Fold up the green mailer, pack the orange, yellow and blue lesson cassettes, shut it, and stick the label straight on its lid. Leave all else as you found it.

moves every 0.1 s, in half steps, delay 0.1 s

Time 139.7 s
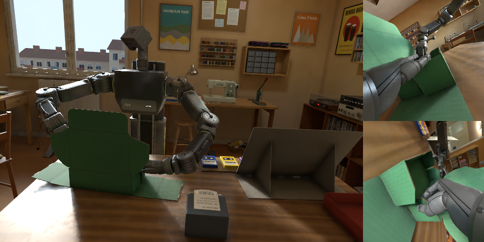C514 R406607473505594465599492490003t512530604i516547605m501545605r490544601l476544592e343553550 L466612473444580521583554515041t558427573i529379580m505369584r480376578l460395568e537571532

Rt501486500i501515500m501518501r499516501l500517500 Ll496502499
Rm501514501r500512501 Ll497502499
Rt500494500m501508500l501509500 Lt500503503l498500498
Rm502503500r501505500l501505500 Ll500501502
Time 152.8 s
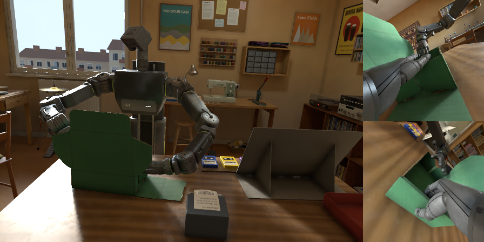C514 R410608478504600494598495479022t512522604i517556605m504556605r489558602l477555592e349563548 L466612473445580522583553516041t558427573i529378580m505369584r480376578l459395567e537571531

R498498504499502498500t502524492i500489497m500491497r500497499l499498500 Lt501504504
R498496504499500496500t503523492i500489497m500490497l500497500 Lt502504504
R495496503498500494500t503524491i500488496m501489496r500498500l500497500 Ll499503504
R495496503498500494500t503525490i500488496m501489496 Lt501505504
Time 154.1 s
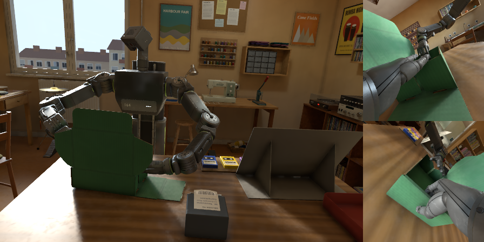C514 R409608479509599493597490480015t512527604i518554605m503555606r489555602l477553592e348564550 L466612473444580521583553515040t557426573i529378580m505369584r480376578l459396569e537571532

hold
R498504501499502498500t503522491i499486495m501487495 Lt503505502
R500514500499502496500t502519493i499488496m501488495l500498500
R500522500499502491500t502517495i499489497m500489496r500497499
R498528501497502490500t501515495i500490497
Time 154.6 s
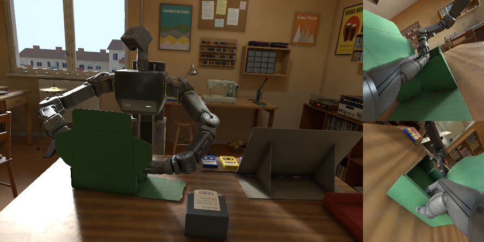C514 R409608479510599492597488480016t513526604i517554605m504555606r489555602l477553592e348565550 L466612473445580521583553515040t557426572i529378580m505369584r480376578l458396569e537571531

R497536500498500487500t501515495i500491497m500490496r500498500 Ll498503502
R496544501498500487500t502516495i500492498m500492498r500499500 Ll499503502
R497550500t502515495i500493498m500493498 Ll499503502
R497554500 Ll499501500
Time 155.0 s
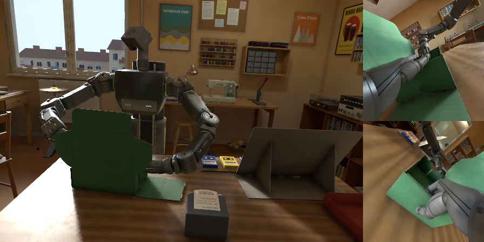C514 R409609479518598489596480481016t512526604i517554605m503555605r489555602l477554592e347568552 L466612473444580521583553515040t558427572i529378580m505369584r480376578l458397570e536571531

R497552500504502499500t502514496 Ll499500499
R497542500r501498500 Lt502504503l499499498
R498536501505502507500e507502495 Ll499499497
R500532500507502517500l500496499 Lt501504504l499499497
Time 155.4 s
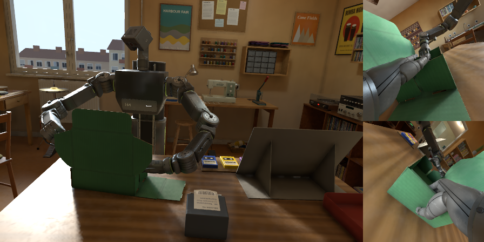C514 R409611479520597489596478481019t512525604i518556605m503556606r489557602l477556592e348569552 L466612473444580521583553515040t558427572i529378580m505369584r480376578l458397570e536571531

R502528499509504526500 Lt500504504l499499496
R503524500512504531500 Ll499499496
R502522499511504526500t502515496i499492498l500498500 Ll499499496
R500522500507502517500 Lt500503504l500499497
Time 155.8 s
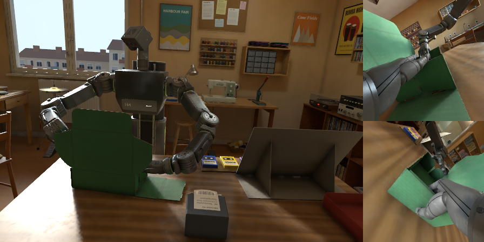C514 R410612479510599491597489480019t512524604i518556605m503556606r490557602l477554592e348566550 L466612473444580522583553515040t557426572i529378580m505369584r480376578l458395567e536571531

Lt500503504l500499497
hold
Lt500504504l499500497
hold
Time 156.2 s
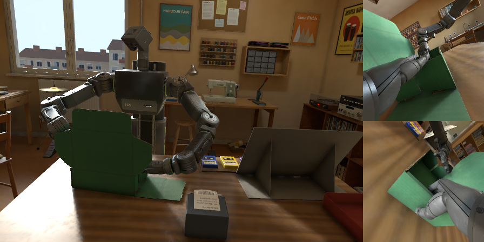C514 R410612479504600492598495479020t512524604i517555605m503556605r490556602l477554592e349564548 L466612473445580522583553516039t556425572i529378580m505369584r480376578l458393565e536571531

R496520501t503520494i500490498m501491498r500497499l500498500 Lt501505504
R500508500t504529488i500485495m501488496r500496499l500497499 Ll498500498
R503498500t504531486i500484495m501487496
R503494500t504531486 Lt501504504
R501494502t504532486r500496499 Ll498500498
R501492502 Ll498501499
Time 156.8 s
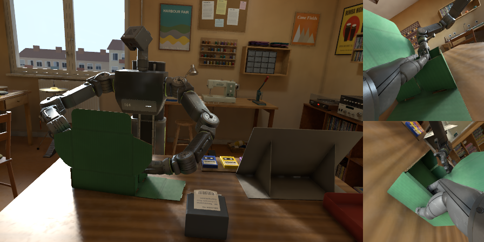C514 R410611478503600493598496479016t512525604i518553604m504554605r490555602l477552591e349563548 L466612473445580522583553516039t556425572i529378580m505369584r480376578l458393564e536571531

R500492503 Lt501504504
R500494503
R500496503
Rr500497499 Ll499501500
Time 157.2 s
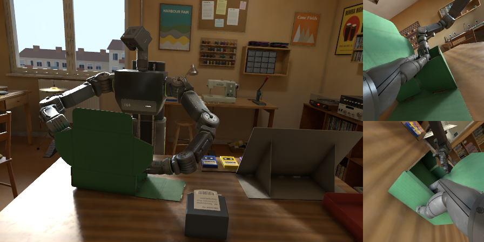C514 R409610479503600494598496479012t512527604i518551604m504552605r490553602l477552591e349563548 L466612473445580522583553515040t556426573i529378580m505369584r480376578l458393564e537571531

Lt501504503l499501500
R501500502 Ll499501500
Lt502504503l499501500
Ll499501500
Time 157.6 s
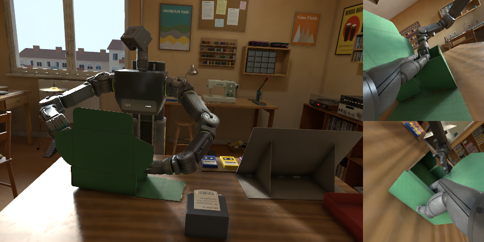C514 R409610479503600494598496479010t512528604i518551604m504552605r490553601l477552591e348563548 L466612473444580522583553515039t556425573i529378580m505369584r480376578l458393565e537571532

Ll499501500
Ll499501500
Ll499501500
Ll498501500
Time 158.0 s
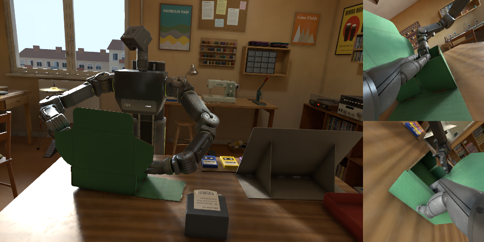C514 R409610479502600494598496479010t512529604i518550604m504551605r490553601l477552591e348563548 L466612473444580522583553515040t557426573i529378580m505369584r480376578l458393565e537571532

hold
R503504500t503525488i499490496m500492497l501498500 Lt502504503l498501500
R501510502500500497500t503524488m500493497
R501516502499500496500t503523489i499491496
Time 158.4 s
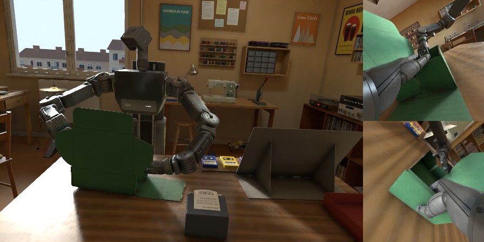C514 R409610479503600494598496479009t512529603i518550604m503551605r490552601l477552591e348563548 L466612473444580522583553515040t557426573i529378580m505369584r480376578l458394565e537571532

R501520502499500491500 Ll499501500
R501520502499500491500 Lt502504502l499501500
R501522502499500491500t503522490i499492497m500494498l499499500 Ll499501500
R501524502i499493498 Ll499501500
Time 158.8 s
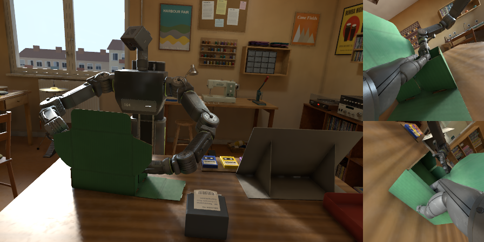C514 R409612479508599492597491479009t512528603i518550603m503551604r490552601l477552592e348565550 L466612473445580522583553515039t557426573i529378580m505369584r480376578l458394565e536571531

R503524500
R503524500i500492498m501494498r500499500 Ll499501499
R503524500
R503518500503502505500 Ll499500499
R506510501507502513500
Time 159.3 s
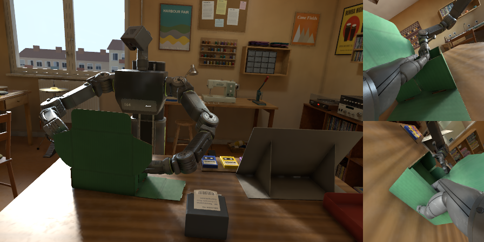C514 R409612479509599491597489479009t512529603i517550604m504551604r490552601l477552592e348566550 L466612473445580522583553516040t557426572i529378580m505369584r480376578l458394566e536571531

R506508501506502515500 Ll499500498
R506508501 Lt502504503l499500498
Ll499500498
Ll499500499
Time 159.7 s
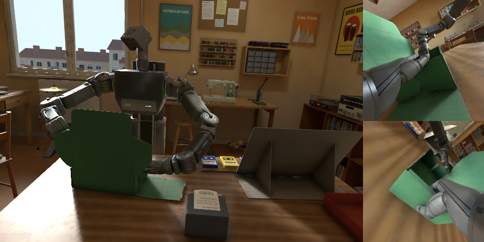C514 R409612479503600493598496478010t512529603i518550604m504551604r490552601l477552592e349564548 L466612473445580522583553515040t557426572i529378580m505369584r480376578l458394565e536571531

Lt501504504
hold
R504506502502500499500t503524489i499490496m500493498r500498500l500498500 Ll498501499
R501500502499500491500t504526488i499489496 Ll498501499
R501494502497500482500m500492497 Ll498501499
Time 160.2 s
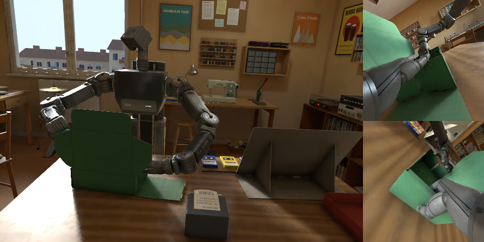C514 R409612479503600494598496479009t512529603i517550604m503551604r490552602l477552592e349564548 L466612473445580522583553515040t558426572i529378580m505369584r480376578l458394565e536571531

R500494503495498476500r500497499 Lt500503504
R501500502495498476500
R503508500496500481500t504526488i500490496m501492498r500498499l500497499
R503516500i500489496 Lt500503503
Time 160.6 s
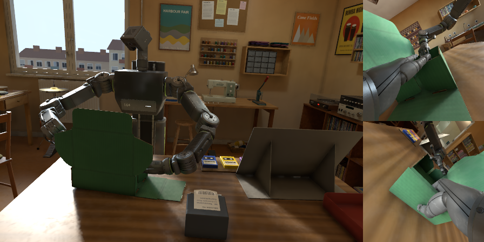C514 R408612479516598491596482480004t512531603i517548603m503548604r489550601l477552592e347567552 L466612473445580522583553515040t558427573i529378580m505369584r480376578l458394565e537571532

R504518502t504526487r500498500e506510501 Lt499503503
R504524502i500490496r500499500e506508498
R504528502 Lt501503503l499500499
R504530502i500489495m500493496r500498499l501498500 Lt503504503
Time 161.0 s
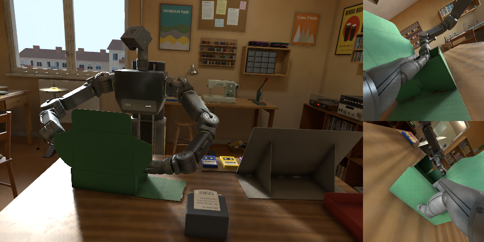C514 R408612479518598490596480480004t512531603i517547604m504548605r489550601l476552592e347568552 L466612473445580522583553515039t555425573i529378580m505369584r480376578l457394565e536571531

R506530501 Lt504505502l500500499
Lt502504502l500500499
Lt503505503l500500499
Lt504505503
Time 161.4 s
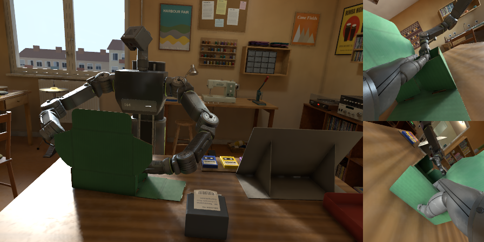C514 R408612479518598490596480480004t512532602i517547604m504548604r489550601l477553592e347568552 L466612473445580522583553516040t557426573i529378580m505369584r480376578l458394565e536571531

Lt505505502
Lt504505502
R506522501503502500500t504523489i500491496m500493497 Lt503504502
R506514501505502507500t503521491m500494498r501499500 Lt504505502l499501499
R506504501505502514500t503520492i500492497
R507496500508502521500t503519492i500492497
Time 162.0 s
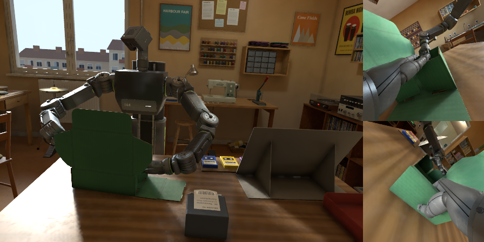C514 R408612479516598490596483480004t512532602i517548604m504549604r490551601l477552592e347567551 L466612473445580522583553515040t558426573i529378580m505369584r480376578l458393565e536572531

R508494501507502520500t503518493
R507494500i500493497 Lt503505503l498501499
R506496501l500499500 Ll498501499
Rm500495498l499499500 Ll498501499
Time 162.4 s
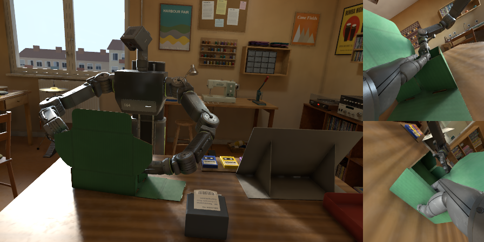C514 R408612479506600493597493479005t513531603i517548604m504548605r490550601l477551592e348564549 L466612473445580522583553515040t558426572i529378580m505369584r480376578l459393565e537571531

Ri500494498 Ll498501500
hold
Rl500498499 L505506507t502505504
L515480507l497501499
L530450508t502505503l497501499e522472499
